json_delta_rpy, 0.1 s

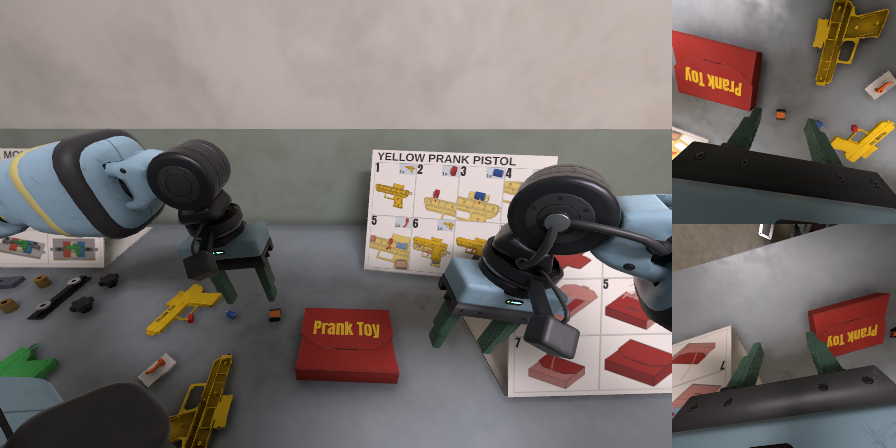R 478 -10 919, -6 13 -99, -45 88 14, 60. L 395 302 920, 7 -13 -99, -45 88 -14, 60. Base. Camera 223 44 1229, 74 41 -53, 49 -87 0

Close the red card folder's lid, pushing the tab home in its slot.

{"left": {"position": {"x": 0.0, "y": 0.6, "z": 0.1}}}
